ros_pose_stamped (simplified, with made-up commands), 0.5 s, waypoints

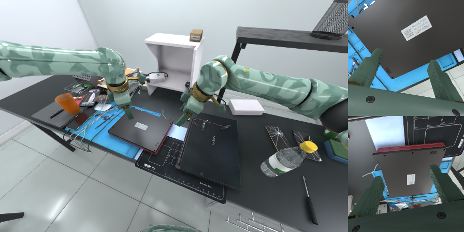R 529 4 160, 3 44 -90, -99 13 3, 70. L 555 232 151, 9 5 -99, -89 -44 -10, 70. Camera 211 7 503, 68 6 -73, 8 -100 0
right_pose: {position: {x: 0.5292, y: 0.0043, z: 0.1604}, orientation: {x: -0.639, y: 0.735, z: 0.158, w: 0.161}}
right_gripper: {position: 0.0703}
left_pose: {position: {x: 0.5552, y: 0.2315, z: 0.1506}, orientation: {x: -0.848, y: 0.527, z: -0.027, w: 0.043}}
left_gripper: {position: 0.0697}

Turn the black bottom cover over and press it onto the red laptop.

finished: true
